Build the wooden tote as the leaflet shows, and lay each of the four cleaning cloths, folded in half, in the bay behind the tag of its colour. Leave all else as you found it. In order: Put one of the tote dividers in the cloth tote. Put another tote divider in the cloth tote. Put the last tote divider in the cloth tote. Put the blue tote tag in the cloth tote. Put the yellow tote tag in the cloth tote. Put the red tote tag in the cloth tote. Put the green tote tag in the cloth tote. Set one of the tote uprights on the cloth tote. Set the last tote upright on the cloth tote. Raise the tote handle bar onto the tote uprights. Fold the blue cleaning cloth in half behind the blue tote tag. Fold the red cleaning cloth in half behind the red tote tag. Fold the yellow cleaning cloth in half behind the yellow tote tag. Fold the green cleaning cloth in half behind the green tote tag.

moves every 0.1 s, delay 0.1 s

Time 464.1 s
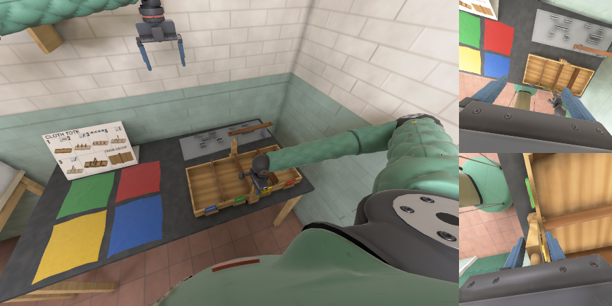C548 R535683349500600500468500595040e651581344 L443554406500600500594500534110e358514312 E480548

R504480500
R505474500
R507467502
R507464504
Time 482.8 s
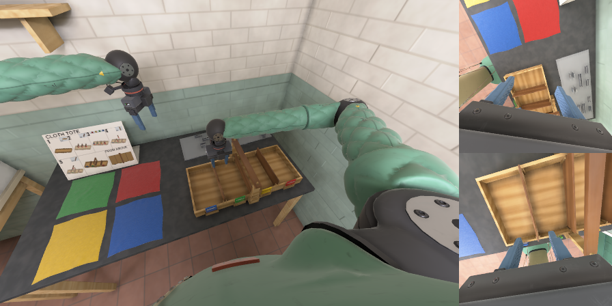C548 R486652365500600500595500531053e611584373 L414603384500600500513500599083e331533288 E480548

R468509475 L482528485500481500500
R469510475e462514510 L482528485500481500497
R469511475e462514509 L482528485500481500500
R470511477e463515507 L483527485500482500497
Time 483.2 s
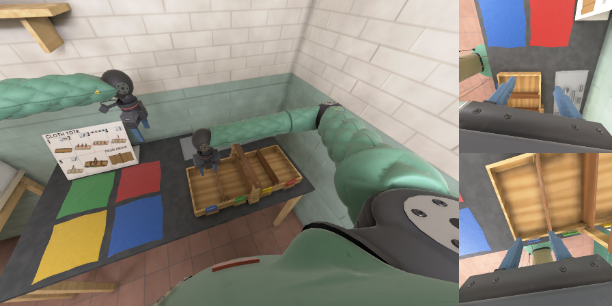C548 R475656357501600500595499531053e600588376 L407614379500600500488500599077e327538283 E480548

R470511476e462517505 L484527486500482500500
R470511476e462516504 L485527486500481500500
R469511476 L486527486500481500500
R470511475 L488527485500481500496
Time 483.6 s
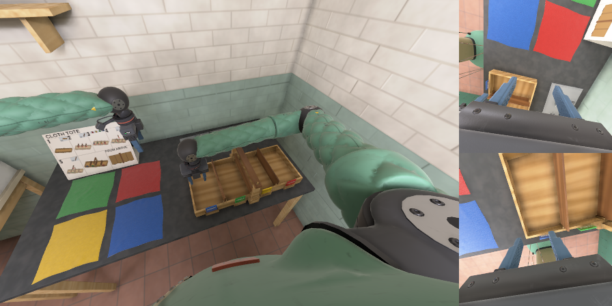C548 R460662346501600500595499531053e581596379 L400627373500600500460500592074e323544276 E480548

R470511475 L488526486500481500500
R470511476 L488525486500481501500
R471511477e463514498 L488525487500482501500
R471511476e462513497 L489526486500481500495e497513493
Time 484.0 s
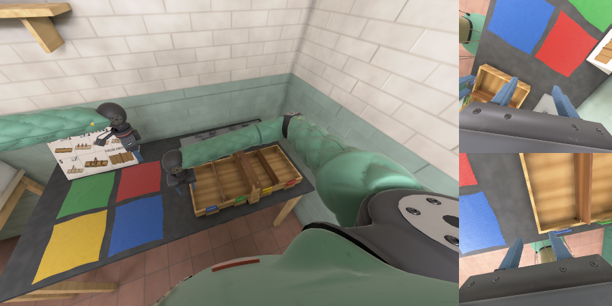C548 R449666338501600500595499531053e570601379 L395637368500600500440500580070e321548272 E480548

R470511476e463513496 L489526486500481500500e497513493
R470511476e462515493 L488525486500481500500e497514493
R470511476e464514493 L488526486500481500500e497515492
R470510476e463514491 L488526486501481500496
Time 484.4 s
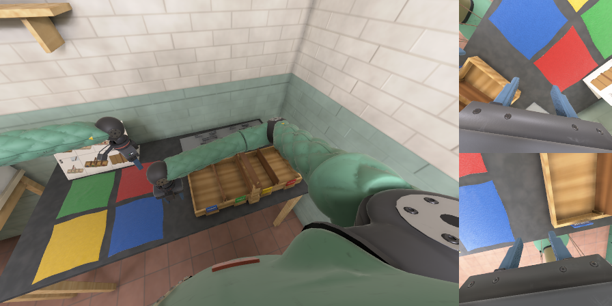C548 R437671329501600500595499531053e554607377 L390648363500600500420500560065e319553267 E480548

R471510476e464513490 L489525486500482501500
R472510476e464513489 L489524487500482501500
R471511476e464513488 L489526487500482500500
R471511477500501501497e464513486 L488526486500481500496
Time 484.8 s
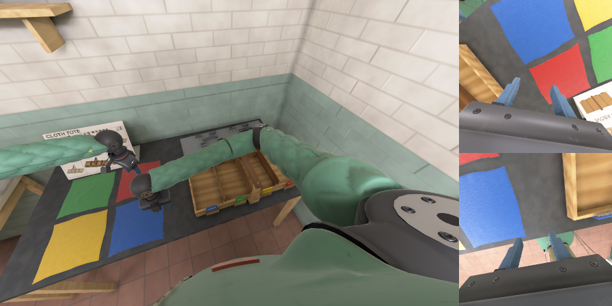C548 R424676319501600500595499531053e540612373 L385659358500600500407500537061e317558262 E480548

R471510477e465511485 L488525486500481500500
R470511476e464511484 L488526486500481500500
R470511476 L488525486500481501500
R471511476 L488525486500481501495
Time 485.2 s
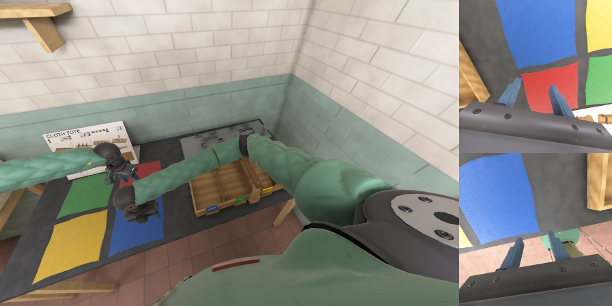C548 R412681310500600500595500531050e525617368 L379671353501600500401501511057e316563257 E480548

R472513478 L489525486501481500500
R473517481 L489526486500481500500
R476522485e473509482 L490526487500482500500
R477526487 L490529488500482501500
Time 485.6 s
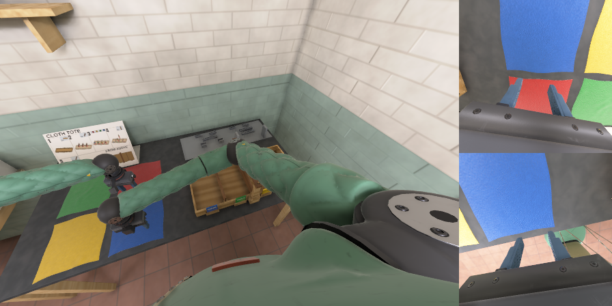C548 R400688302500600500595500531050e513622361 L374682348500600500401500484052e315568252 E480548

R478528491 L493535489500487501500
R480530492 L497538491500494500500e505518507
R482527493 L500538492500498500500e506517510
R485522494 L502534494
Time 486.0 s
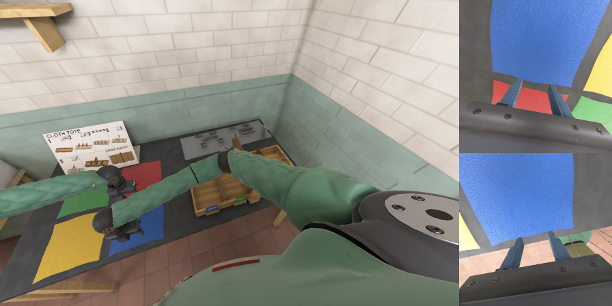C548 R391700299500600500595500531050e505626354 L371697344500600500405500469052e316575251 E480548

R489515495 L503526496
R494510496 L503516497
R497504498 L502506498
hold
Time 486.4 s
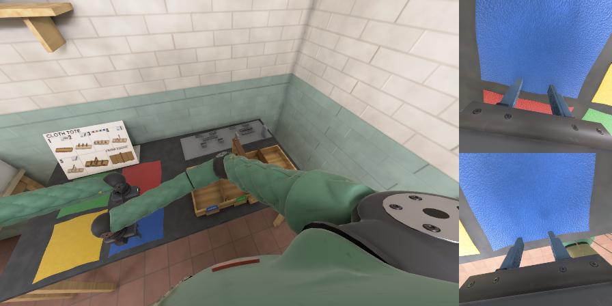C548 R386707297500600500595500531050e500630348 L372707342500600500405500469052e318580253 E480548

hold
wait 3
R503499500 L502497499
hold
hold
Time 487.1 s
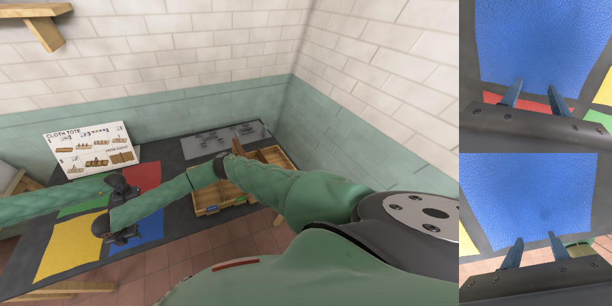C548 R386707297500600500595500531050e500630348 L372707342500600500405500469052e318580253 E480548

hold
R501499500 L501500499
R501501500 L501501499
R502504499 L502504499
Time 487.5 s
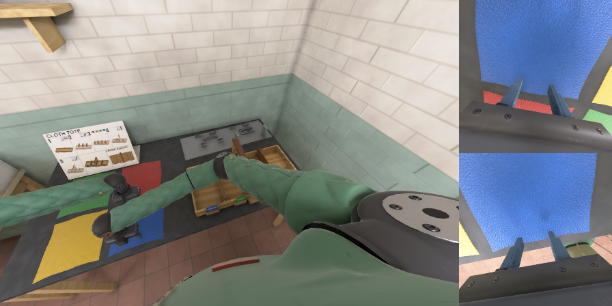C548 R387707298500600500595500531050e500630348 L372707342500600500405500469052e318580253 E480548

R502506499 L502506499
R502508499 L502508499
R501509499e495501496 L501509500
R501508499 L502509500
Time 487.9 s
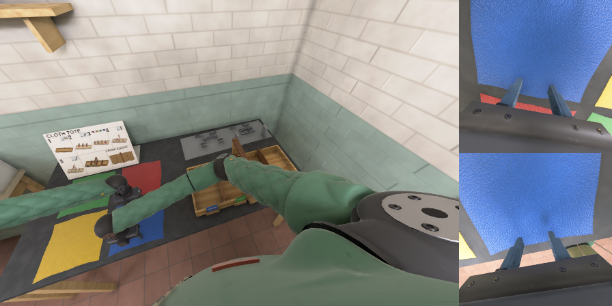C548 R387711298500600500595500531050e501631347 L372710342500600500405500469052e318582254 E480548

R501506500 L501507500
R502505499 L501504499
R502503499 L501502499
hold
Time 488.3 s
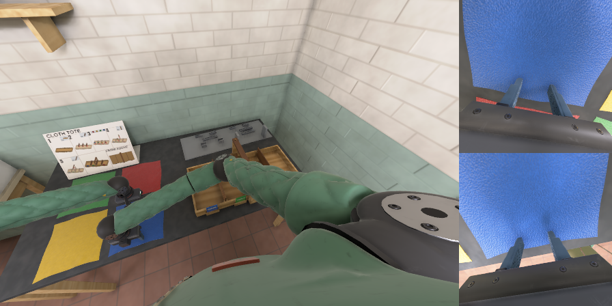C548 R387714297500600500595500531050e500632347 L372714342500600500405500469052e319584255 E480548

L502499499
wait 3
R501500500 L501500500
R501501499 L501501499
R501501499 L501501499
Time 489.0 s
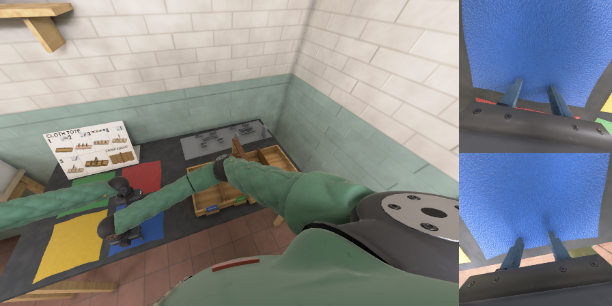C548 R387714298500600500595500531050e500632347 L372714342500600500405500469052e319584255 E480548

R501501499 L501501499
R501501500 L501501500
R501501499 L501501500
L501501499501500500497
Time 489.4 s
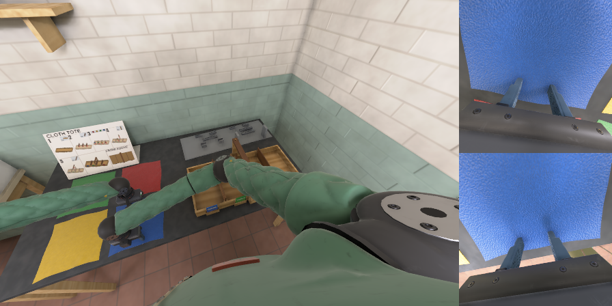C548 R387715297500600500595500531050e500633346 L372715342500600500405500469052e319585255 E480548

L501501499501500500508
hold
hold
hold
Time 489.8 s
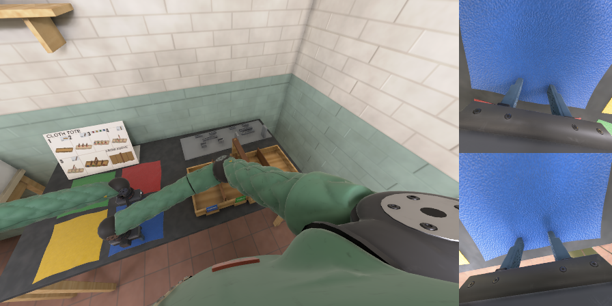C548 R386715298500600500595500531050e500633346 L372715343500600500405500469050e319585255 E480548

hold
R501501500500500500495 L501500500500500500494
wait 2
L501501499
R502501499500500500495 L501501499500500500495
hold
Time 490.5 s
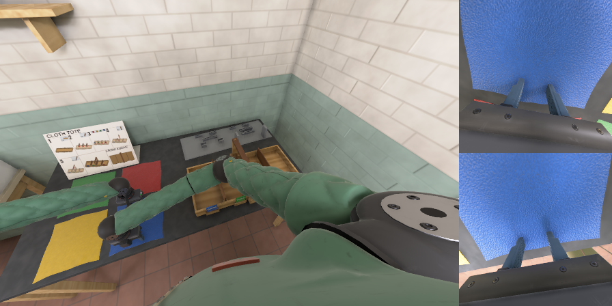C548 R386715298500600500595500531040e500633346 L372715343500600500405500469040e319585256 E480548

hold
hold
R502501500500500500494 L501500499500500500494
hold
hold
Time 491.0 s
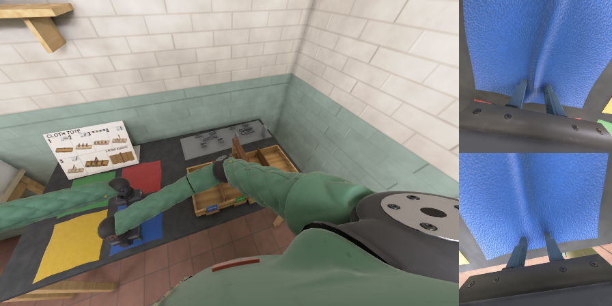C548 R386715298500600500595500531035e500633346 L372715343500600500405500469035e319585255 E480548

hold
R502501500500500500495 L502501499500500500495
hold
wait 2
R501501500501500500494 L501501499500500500494
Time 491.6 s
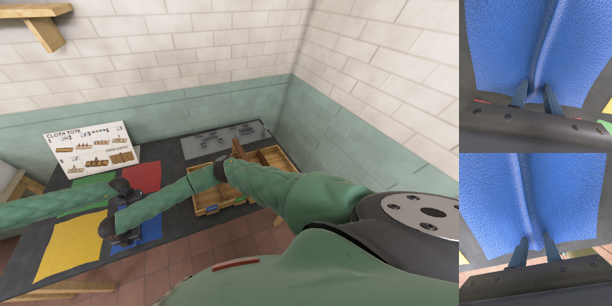C548 R387715298500600500595500531030e500633346 L372715343500600500405500469030e319585256 E480548

hold
L501500499
hold
R502501500500500500495 L501501499500500500495
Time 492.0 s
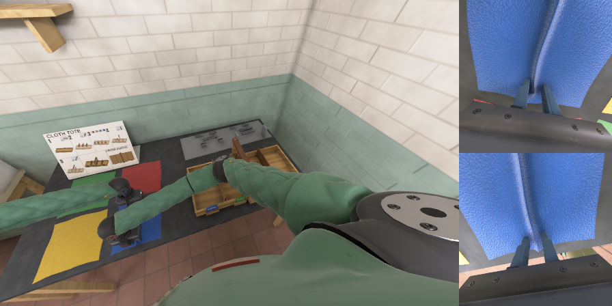C548 R386715298500600500595500531025e500633346 L372715343500600500405500469024e319585255 E480548

hold
hold
hold
R502502500500500500494 L501501499500500500494
hold
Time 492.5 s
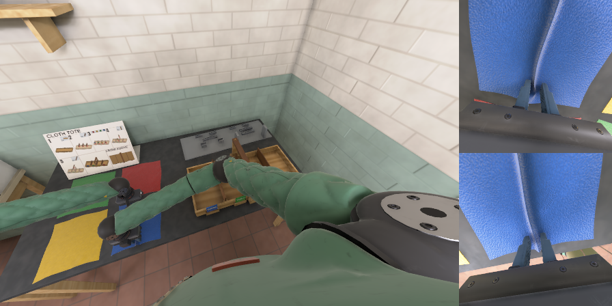C548 R386715298500600500595500531020e500633346 L372715343500600500405500469020e319585255 E480548

hold
R502501499
R502501499500500500495 L501501499500500500495
hold
hold
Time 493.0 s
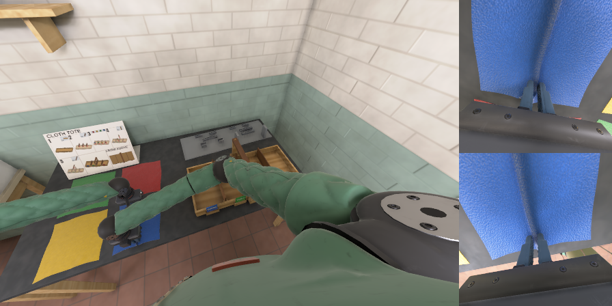C548 R386715298500600500595500531010e500633346 L372715343500600500405500469010e319585255 E480548

L502500499
R501502500501500500495 L502500499500500500495
R501501500501500500495 L501501499500500500495
hold
hold
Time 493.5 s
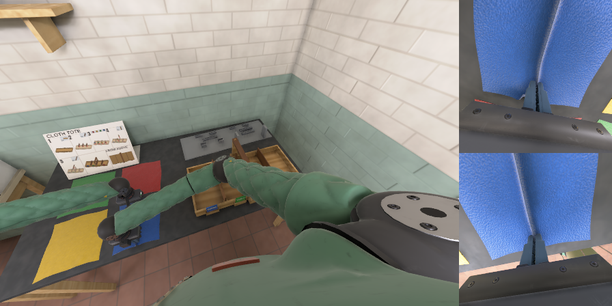C548 R386715298500600500595500531003e500633346 L372715343500600500405500469002e319585255 E480548

hold
hold
hold
hold
R501502500
hold
R501501500
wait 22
R501502500
hold
R501501500
hold
hold
hold
hold
hold
hold
hold
hold
hold
hold
hold
hold
hold
hold
hold
hold
R501502500
hold
hold
R501499500 L501499499
R501497500 L501496499
R501492500 L501491499
R502486499 L501486499
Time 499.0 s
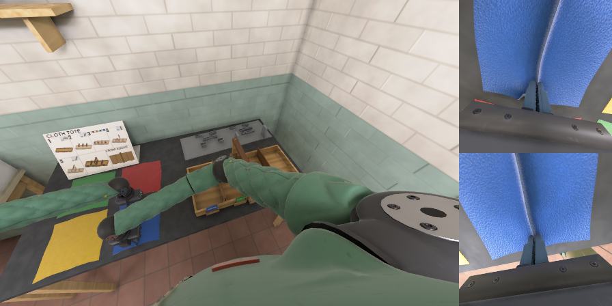C548 R387715298500600500595500531003e500633346 L372715342500600500405500469002e319585255 E480548

R502481499 L502482499
R502479499 L502479499
R502479499 L502479500
R501479499e495491504 L501478500
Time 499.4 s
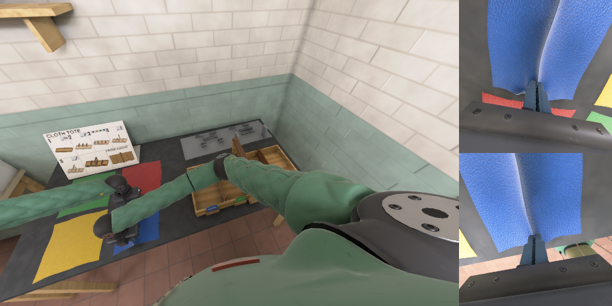C548 R387708298500600501595500531003e501631348 L372708342500600500405500469002e318582253 E480548

R501479499e495490505 L500479500
R501478499 L501479500
R501479499 L502479499
R501479499 L501479499e499491502
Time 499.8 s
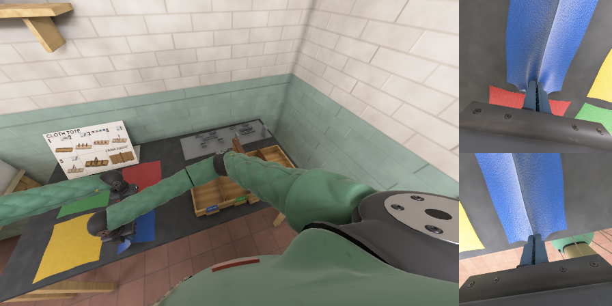C548 R387700298500600501595500531003e500627350 L372700342500600500405500469002e316578250 E480548

R501478499 L501479499
R502479500 L502479500
R502479500 L502479500
R502479500 L502479500
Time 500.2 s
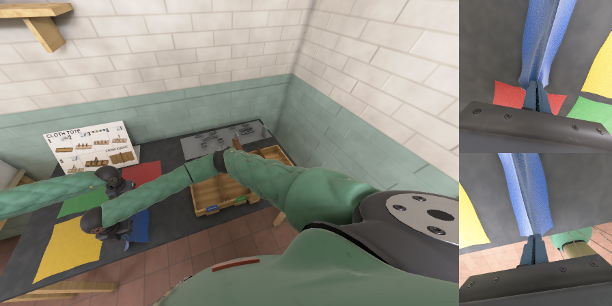C548 R387691298500600501595500531003e500624352 L372692343500600500405500469002e315574249 E480548

R503480500e497491505 L503480500
R505481501e498490506 L504480501
R507480503 L506481503
R508481504 L508482504
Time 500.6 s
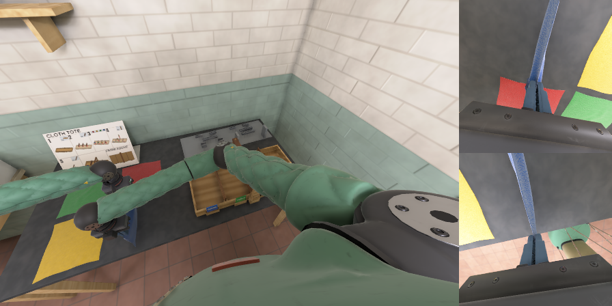C548 R388684298500600501595500531003e500621355 L373684343500600500405500469002e314571247 E480548

R510482504 L510482504
R511483505 L510481505500499500500
R512483506499499500500 L511482506
R511483506 L512483506
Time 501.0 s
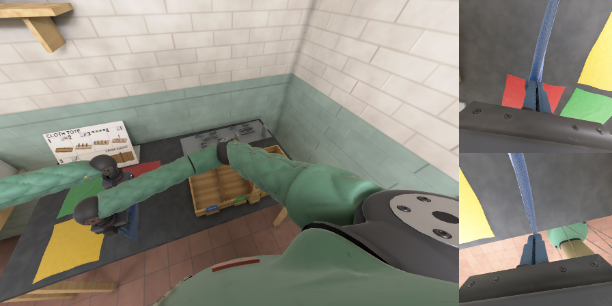C548 R392677300500600500595500531003e503618358 L376677345500600500405500469002e314569248 E480548

R511485506 L511486505
R509488504 L509488504e503495512
R507491502 L506491503e502496509
R505493501 L505492502
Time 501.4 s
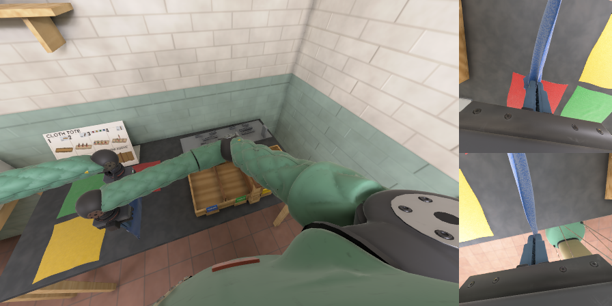C548 R395671303500600500595500531003e507616362 L380672348500600500405500469002e315566251 E480548

hold
hold
hold
hold
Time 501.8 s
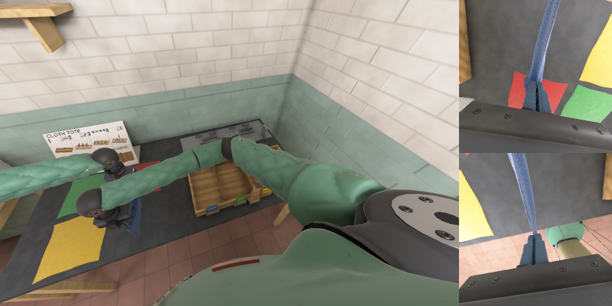C548 R396671303500600500595500531003e507616362 L380671348500600500405500469002e315566251 E480548

hold
hold
hold
hold
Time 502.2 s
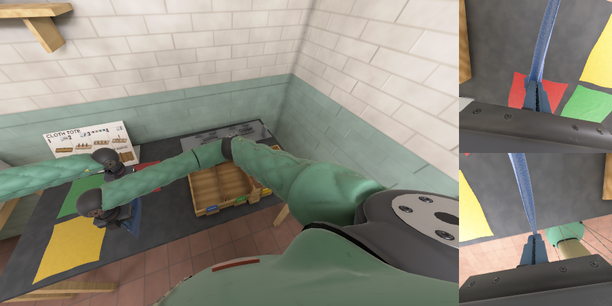C548 R396671303500600500595500531003e507616362 L380671348500600500405500469002e315566251 E480548

R505499502 L505499502
R509500505 L509500506
R513501510e510497507 L514501510
R516502512 L517502512
R521503515 L521503515
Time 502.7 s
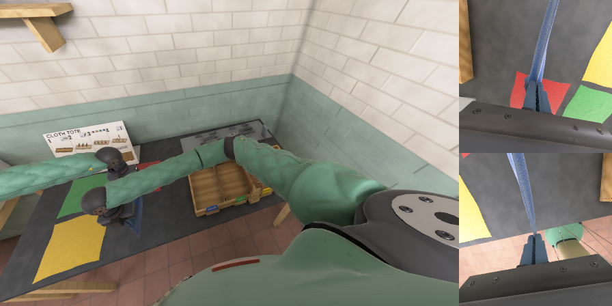C548 R399671305500600500595500531003e511615364 L383671350500600500405500468002e316567255 E480548

R525504518 L524503518
R527505521 L528504522
R529505522 L529505523e517508537
R530506523 L530505523
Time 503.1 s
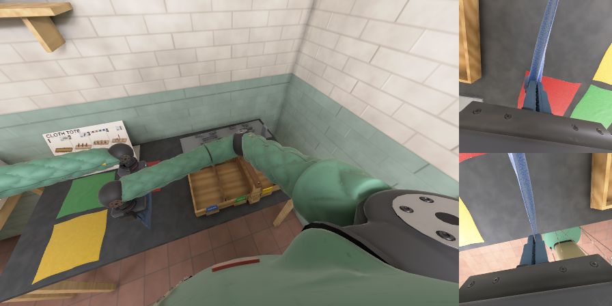C548 R407673312500600500595500531003e521615368 L392673357500600500405500469002e320570265 E480548

R531505523e531494511 L530505523
R530505523 L530505523
R529505523 L530505523
R530506522 L530505523
